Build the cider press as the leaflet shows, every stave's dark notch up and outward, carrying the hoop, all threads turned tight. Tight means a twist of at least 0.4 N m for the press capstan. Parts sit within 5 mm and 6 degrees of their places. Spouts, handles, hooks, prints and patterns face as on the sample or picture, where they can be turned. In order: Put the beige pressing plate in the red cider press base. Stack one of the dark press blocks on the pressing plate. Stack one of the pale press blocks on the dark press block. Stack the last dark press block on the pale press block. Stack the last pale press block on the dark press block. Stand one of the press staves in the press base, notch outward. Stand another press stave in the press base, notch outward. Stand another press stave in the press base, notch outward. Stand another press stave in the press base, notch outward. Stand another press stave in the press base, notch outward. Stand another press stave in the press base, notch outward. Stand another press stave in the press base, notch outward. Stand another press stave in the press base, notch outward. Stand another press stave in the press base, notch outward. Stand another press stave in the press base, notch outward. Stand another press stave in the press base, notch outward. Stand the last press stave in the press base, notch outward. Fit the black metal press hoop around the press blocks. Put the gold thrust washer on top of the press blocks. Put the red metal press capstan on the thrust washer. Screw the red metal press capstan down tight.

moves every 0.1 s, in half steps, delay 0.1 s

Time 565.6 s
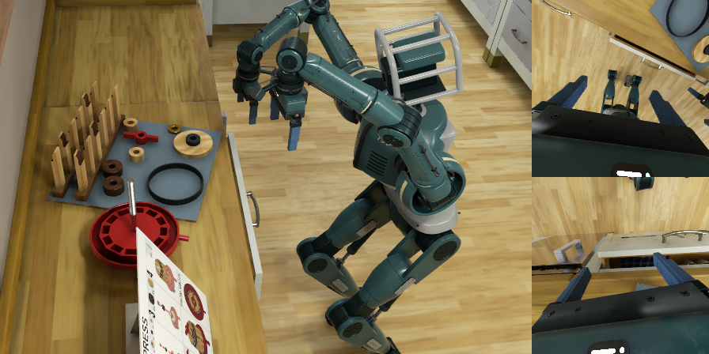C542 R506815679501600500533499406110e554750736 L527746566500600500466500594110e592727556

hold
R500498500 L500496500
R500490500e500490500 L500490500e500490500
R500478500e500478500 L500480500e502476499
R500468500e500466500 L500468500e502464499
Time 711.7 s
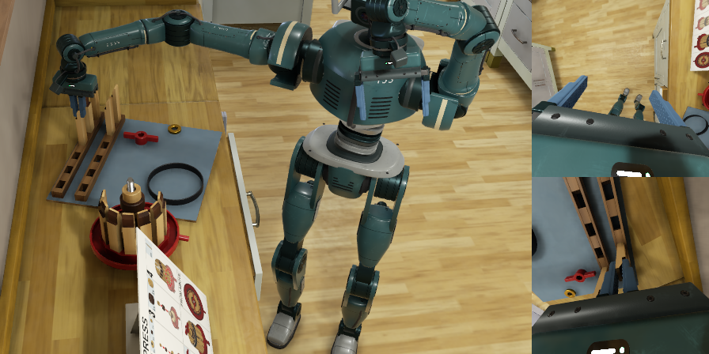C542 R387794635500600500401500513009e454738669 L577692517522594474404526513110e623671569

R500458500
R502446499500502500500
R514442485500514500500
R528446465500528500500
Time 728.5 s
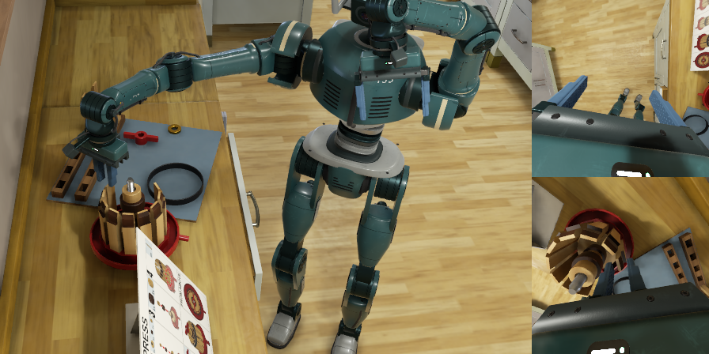C542 R423773547500600500413500549024e457737612 L577692517522594474404526513110e623670569

R477476564500548500500
R468496593500574500500
R463510607500584500500
R462514610500584500500
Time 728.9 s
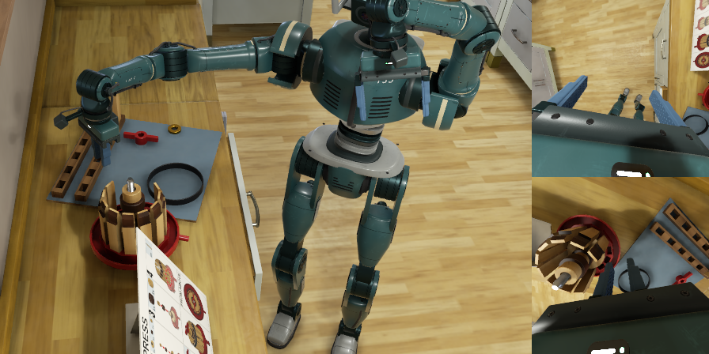C542 R418770563500600500439500580024e453737623 L577692517522594474404526513110e623670569

R460516611500584500500
R463516612499586498500
R461518613501586497500
R460518611502584499500
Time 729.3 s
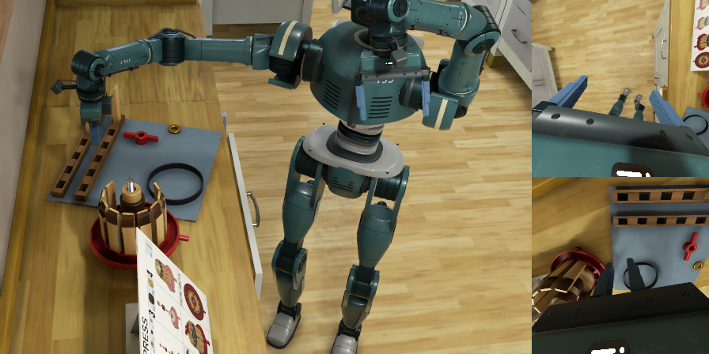C542 R410773587500600499499501600024e450739645 L577692517522594474404526513110e623670569

R462516610500584500500
R463516612500584500500
R461516613500584500500
R460518611500584500500
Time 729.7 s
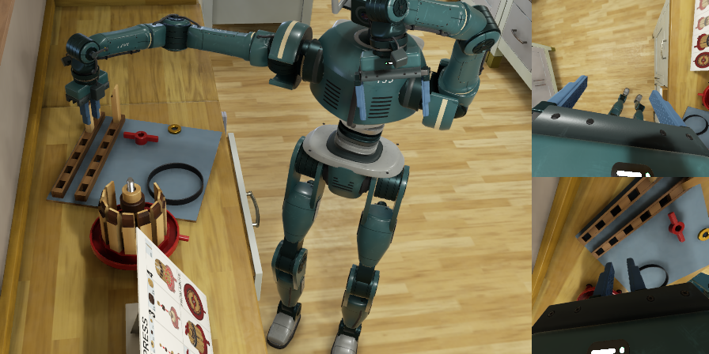C542 R401777611500600500558500582024e452738662 L578692517522594474404526513110e623670569

R463518612500584500500
R463516612500584500500
R464518609500582500500e514496536
R465520603500578500500
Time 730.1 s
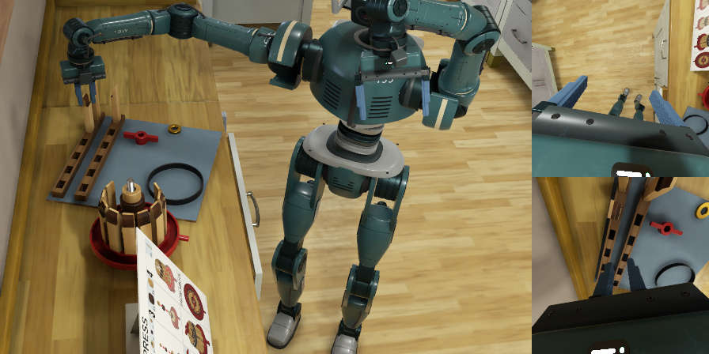C542 R393781635500600499595500531024e456735674 L578692517522594474404526513110e623670569

R472518583500564500500
R480514560502548499500
R492508530502526499500
R498502508
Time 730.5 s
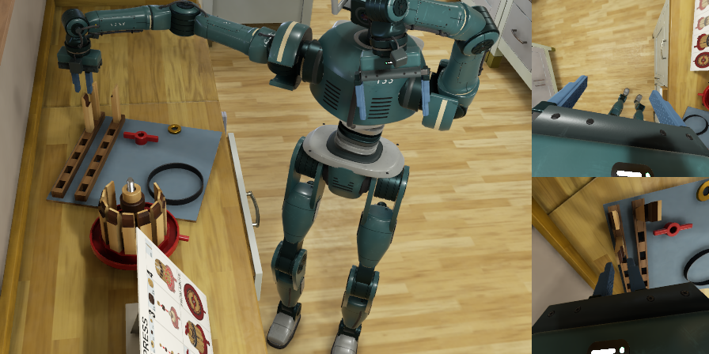C542 R388784651501600500599499488024e458735677 L577692517522594474404526513110e622671569

hold
hold
hold
R500508500500496500500
R498518501
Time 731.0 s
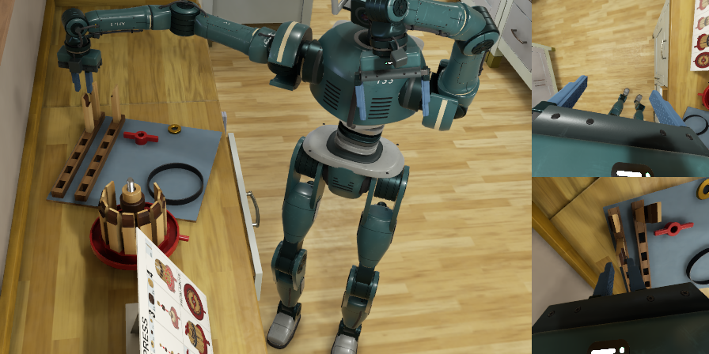C542 R387785652500600500599499487024e458735677 L577692517522594474404526513110e622671569

R498526501500496500500
R500532500
R500534500
R500530500
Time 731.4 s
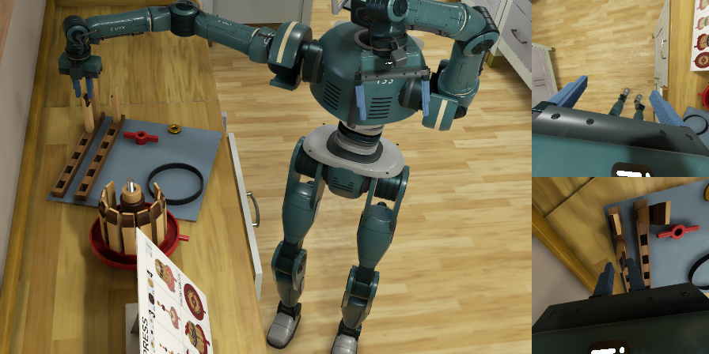C542 R387791652501600500599499490024e458735677 L577692517522594474404526513110e622671569

R500520500
R500510500
R500504500
hold
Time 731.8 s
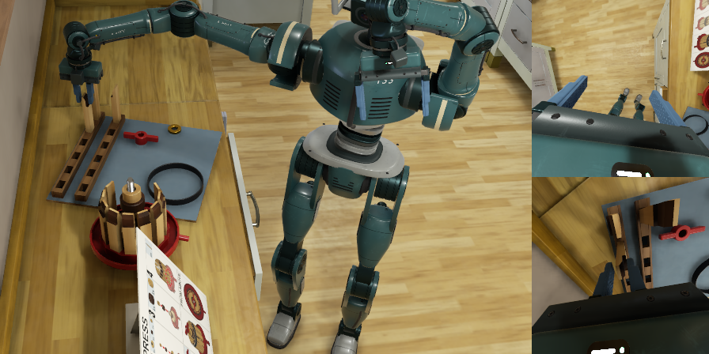C542 R387794652501600500599499490024e458735677 L577692517522594474404526513110e622671569

hold
R500500500500500500476
hold
hold
hold
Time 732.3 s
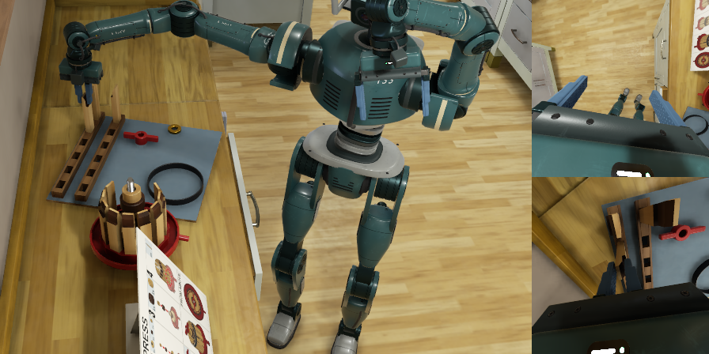C542 R387795652501600500599499490012e458735677 L577692517522594474404526513110e622671569

hold
hold
R500488500
R500476500
R500460500
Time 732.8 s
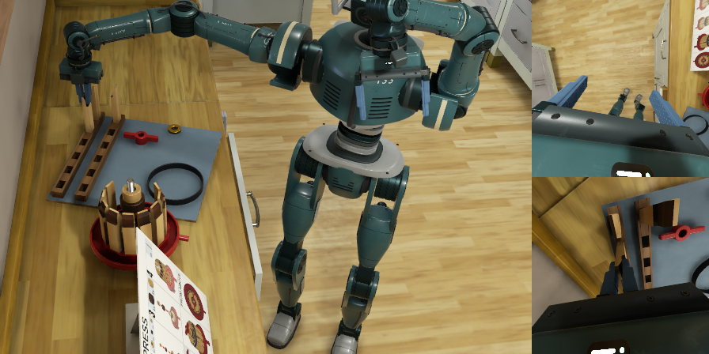C542 R387794652501600500599499490009e458735677 L577692517522594474404526513110e622671569

R502448496
R510444485500496500500
R520450467500490500500
R538462438500478500500
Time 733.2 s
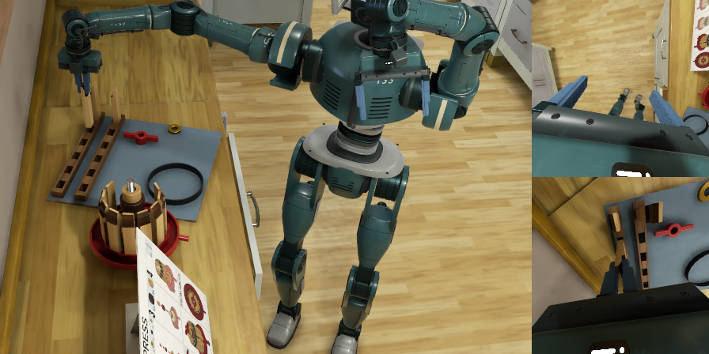C542 R388785651500600500600500490009e458734678 L577692517522594474404526513110e622671569

R552476414500468500500e500506504
R561486402500466500500
R562490397500464500500
R563492398499464498500
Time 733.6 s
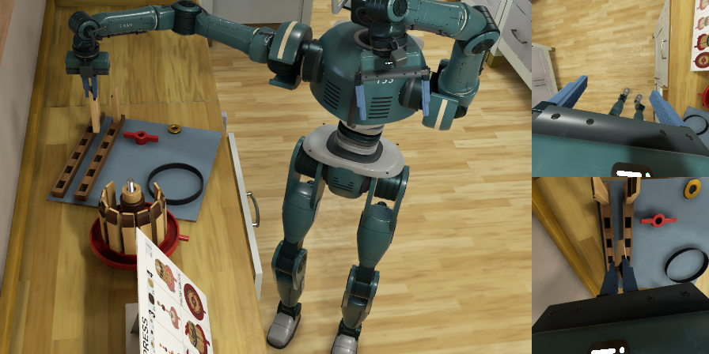C542 R398777634500600500599500511009e458735678 L577692517522594474404526513110e623671569

R562492397499464498500
R564490396499464498500
R563492398500466500500
R563492398500466500500
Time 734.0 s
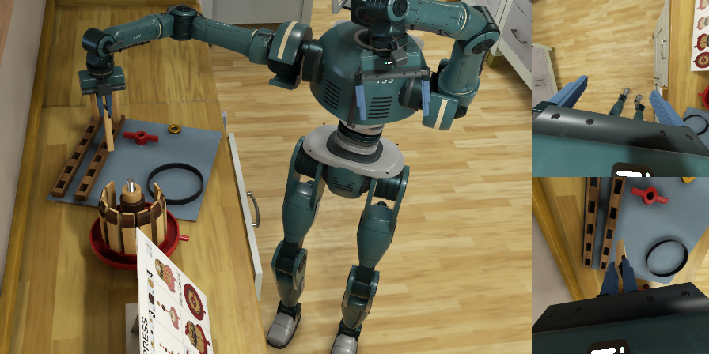C542 R412775612500600500593500538009e455736672 L577692517522594474404526513110e623671569

R562492399499464498500
R562492397499464498500
R563492398500466500500
R565492397500464500500e490508415
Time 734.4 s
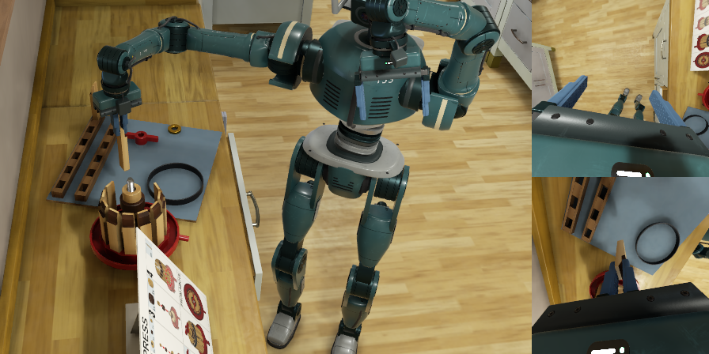C542 R426774590501600500580500561009e451739658 L577692517522594474404526513110e623671569

R563490398497464499500e495502412
R562490399497466499500e502502411
R559494406500468500500e507502413
R548496423500472500500
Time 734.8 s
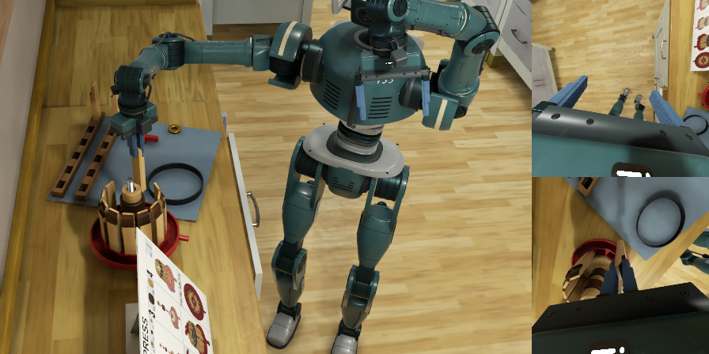C542 R440772568501600500561500579009e451740639 L577692517522594474404526513110e623671569

R535496445500480500500
R518496471498490501500
hold
R500500500
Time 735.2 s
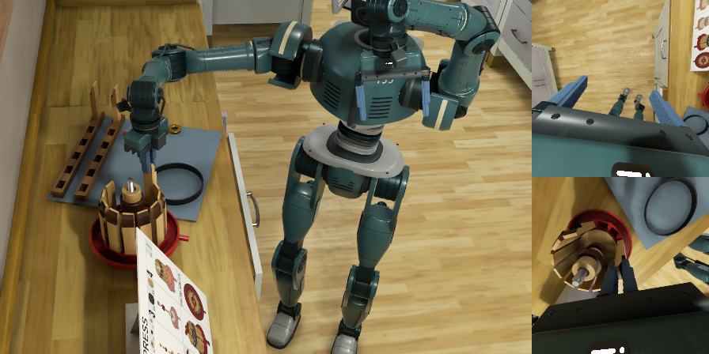C542 R448771556500600500548500588009e452740627 L578692517522594474404526513110e623671569

hold
hold
R499516498501498497500
R497530495
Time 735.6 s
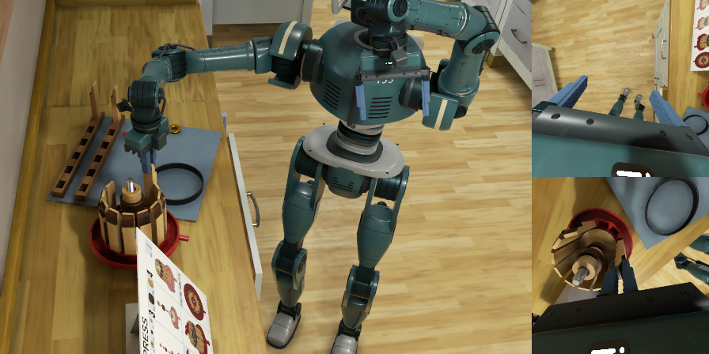C542 R448771556500600500548500588009e452740627 L577692517522594474404526513110e623671569

R497530495
R499524498
R500522500
R500520500
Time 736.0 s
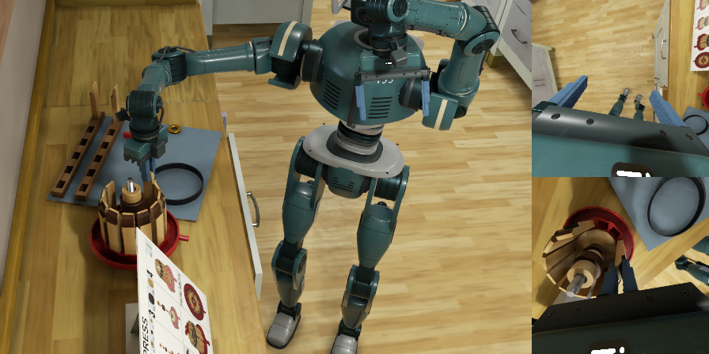C542 R447777555501600500547499588009e452742627 L577692517522594474404526513110e623671569

R501512502
R500504500
hold
hold
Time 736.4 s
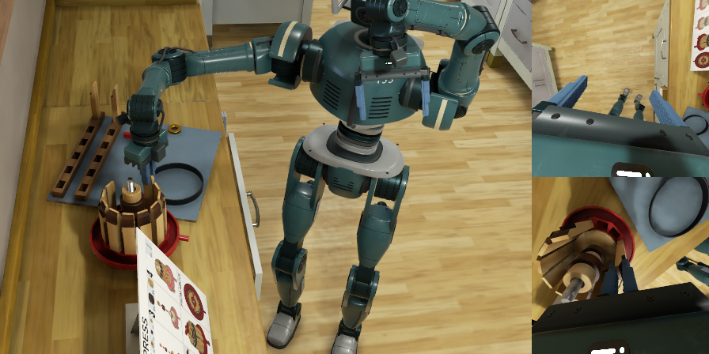C542 R447779555501600500547500588009e452743628 L577692517522594474404526513110e623671569

R500512500
R500524500
R500520500
hold
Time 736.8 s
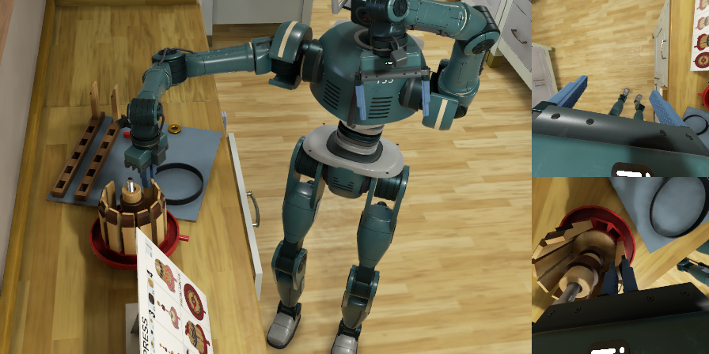C542 R447783555501600500547500588009e452744628 L577692517522594474404526513110e623671569

hold
R500500500500500500515
hold
hold
hold
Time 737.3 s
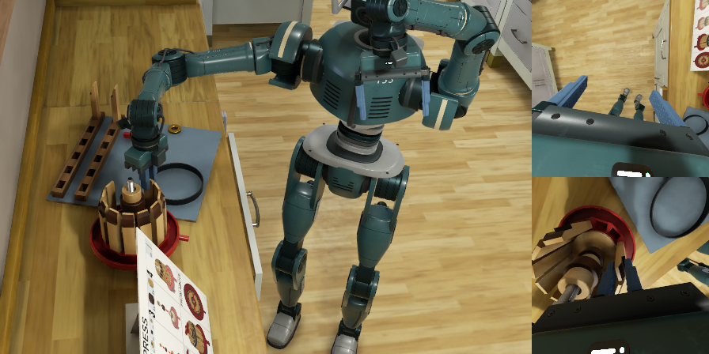C542 R447783555501600500547500588022e452744628 L577692517522594474404526513110e623671569

hold
hold
hold
hold
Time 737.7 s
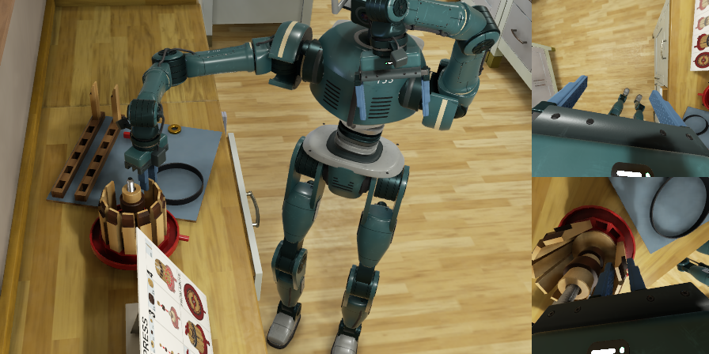C542 R447783555501600500547500588024e452744628 L577692517522594474404526513110e623671569

hold
hold
hold
R500490500
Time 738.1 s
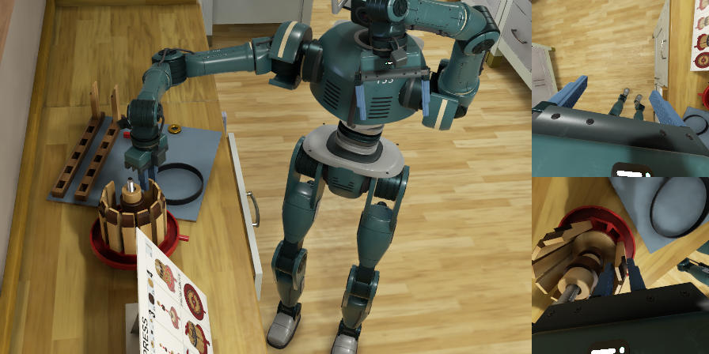C542 R447783555501600500547500588024e452744628 L577692517522594474404526513110e623671569

R500476500
R500458500
R500446504
R495448519500492500500
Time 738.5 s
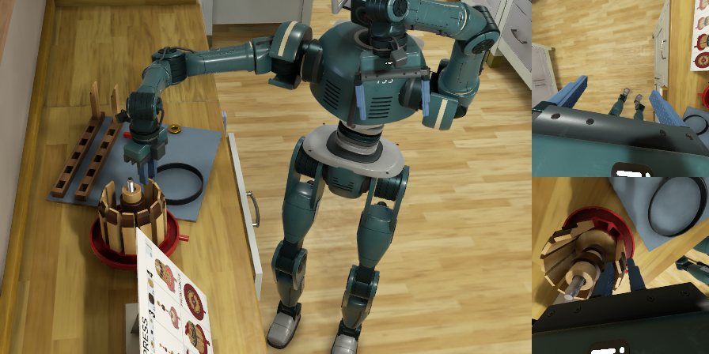C542 R447776555501600500547500588024e452743627 L577692517522594474404526513110e623671569

R485460539500482500500
R472480572498464501500
R462496598498448501500
R457510613501442502500
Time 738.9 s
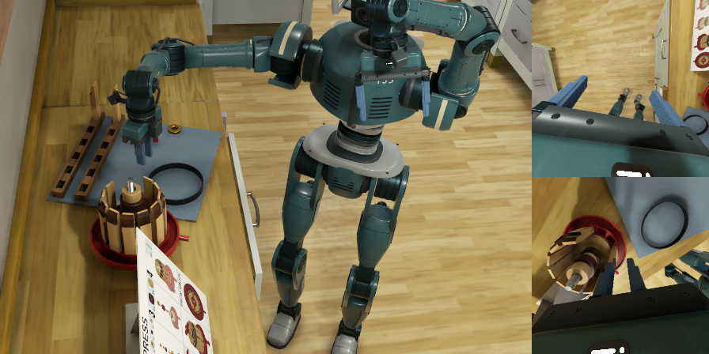C542 R443769566501600499529501596024e451740634 L578693517522594474404526513110e623671569

R458514615503442501500
R459516616500440500500
R457514617500440500500
R457514617501442502500
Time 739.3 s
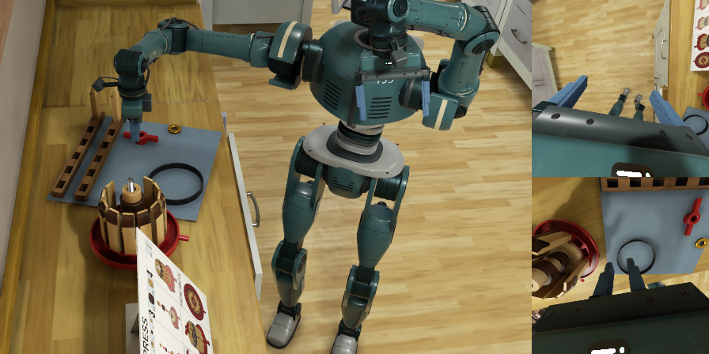C542 R434773591501600499486501599024e452739659 L577692517522594474404526513110e623671569

R456516616501442502500
R456516616502440499500
R456516616502440499500e540486576
R457516617501440502500e543488570
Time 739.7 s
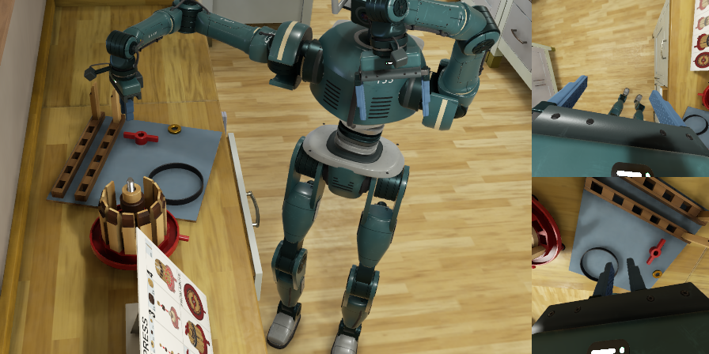C542 R426775613501600500450501587024e459734679 L578692517522594474404526513110e623671569

R457516617501440502500e540492560
R456516616503440501500
R458516615500440500500
R460518614500442500500
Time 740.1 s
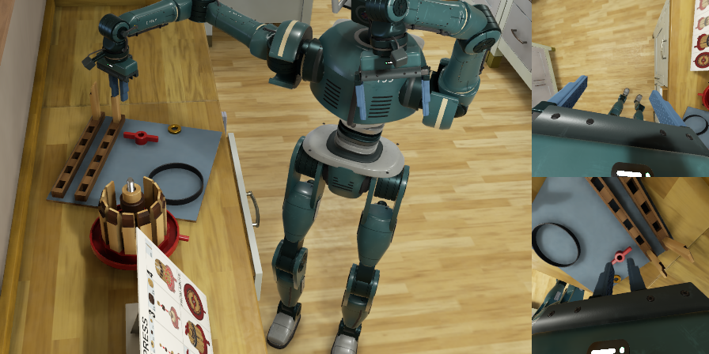C542 R415780641500600500415500552024e467732693 L578692517522594474404526513110e623670569

R462520610501444502500
R471520589503454501500
R479516563503464501500e510504510
R489510532500480500500e502508503
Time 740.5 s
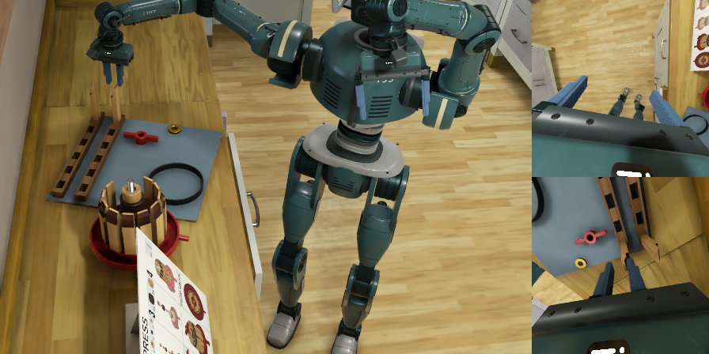C542 R408784663500600500402500518024e473730699 L578692517522594474404526513110e623670569

R497504511
hold
hold
hold
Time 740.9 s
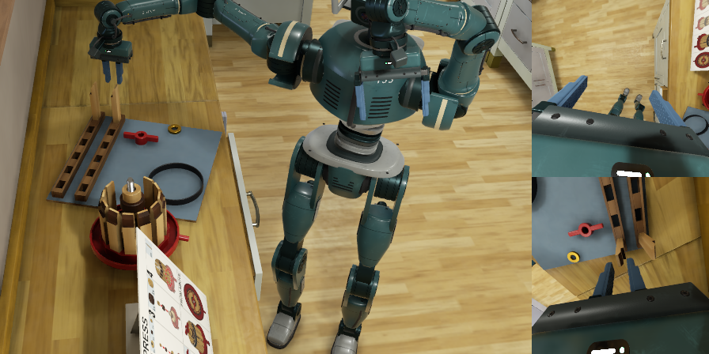C542 R407785665500600499401500513024e474731700 L577692517522594474404526513110e623670569

hold
R501508497
R502516496
R501526497500502500500
R500532500
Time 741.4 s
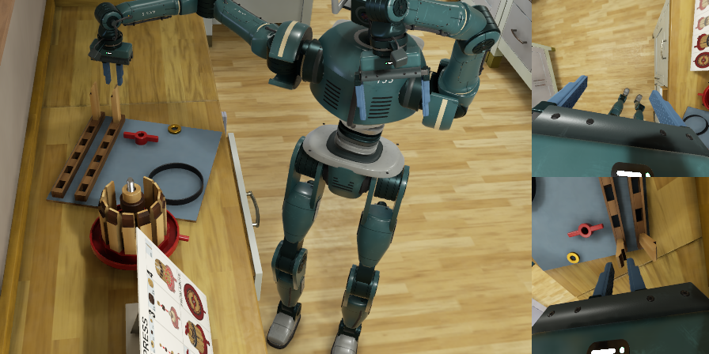C542 R407786665500600500401500513024e474731700 L577692517522594474404526513110e623670569

R500534500
R500530500
R500520500
R500510500
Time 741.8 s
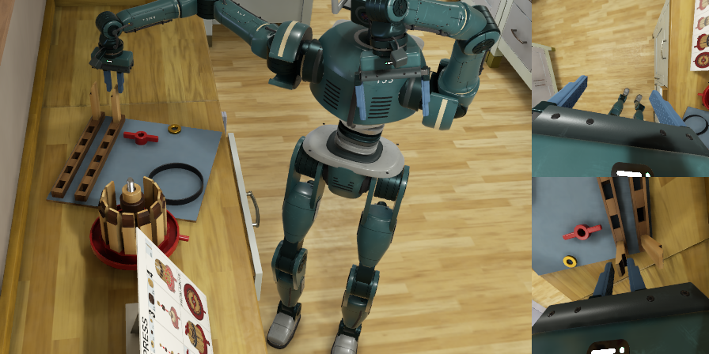C542 R407793665500600500401500514024e474732700 L577692517522594474404526513110e623670569

R500504500
hold
R500500500500500500476
hold
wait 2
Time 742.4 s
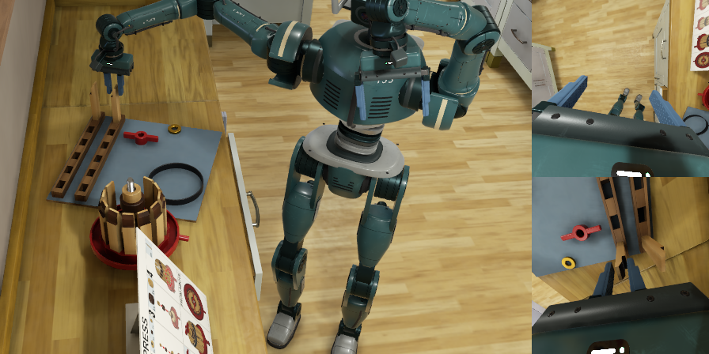C542 R407795665500600500401500514024e473732700 L577692517522594474404526513110e623670569

hold
hold
hold
hold
R500490500
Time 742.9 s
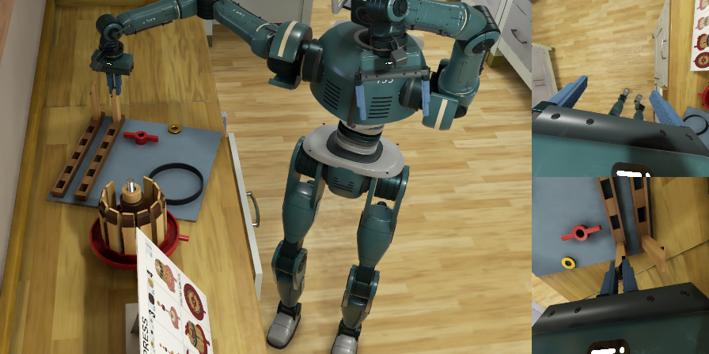C542 R407795665500600500401500514009e473732700 L577692517522594474404526513110e623670569

R500476500
R500458500
R501446497e500498500
R504444479500504500500e494498494
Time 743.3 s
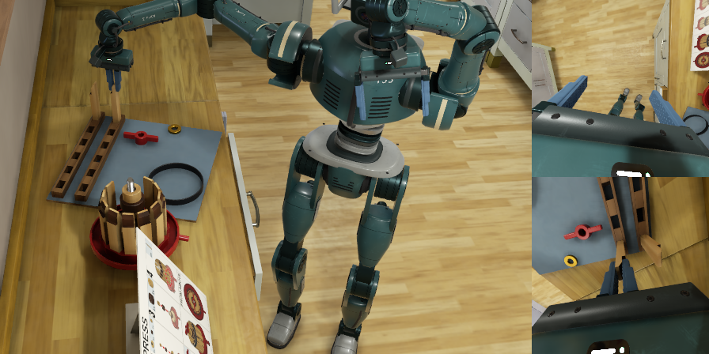C542 R407790665500600500401500514009e474731700 L577692517522594474404526513110e623670569

R508448454500510500500e487496486
R516462419500518500500e477500476
R522476390500526500500
R523486376500530500500
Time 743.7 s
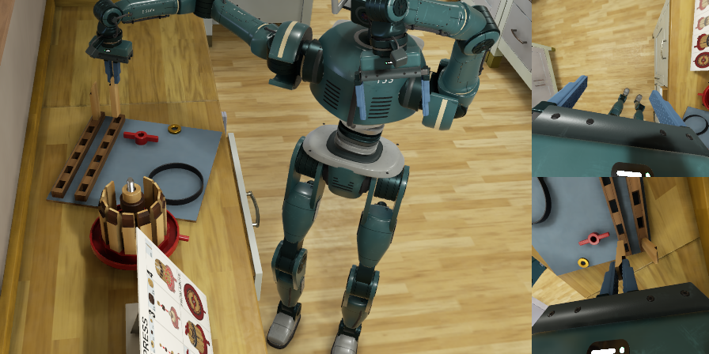C542 R409779655500600500402500521009e471731697 L577692517522594474404526513110e623670569

R523490373500530500500
R525492372499530498500
R525492372497530499500
R523492373498530501500
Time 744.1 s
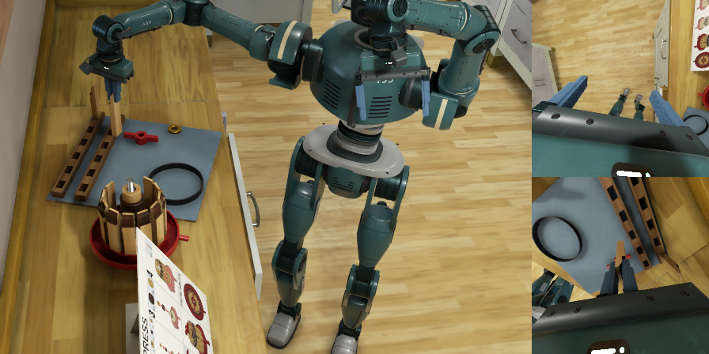C542 R414776628500600500409500542009e462732685 L577692517522594474404526513110e623670569

R523490373500530500500
R525490372500530500500
R525492372500530500500
R526492374498530501500
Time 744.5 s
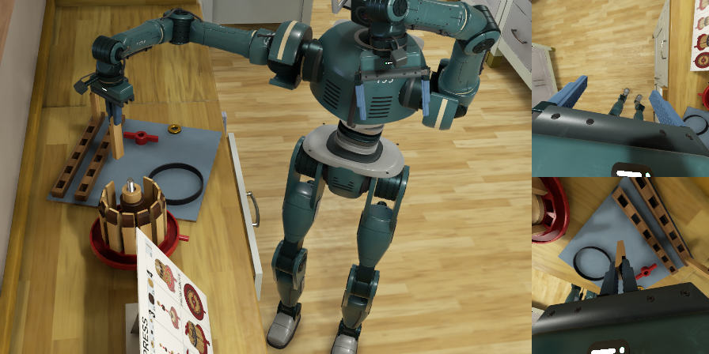C542 R420774601500600500421500561009e453737665 L577692517522594474404526513110e623670569

R524492375497530499500e489510386
R524490378499530498500e497502384
R523490380500528500500
R521494400499524503500
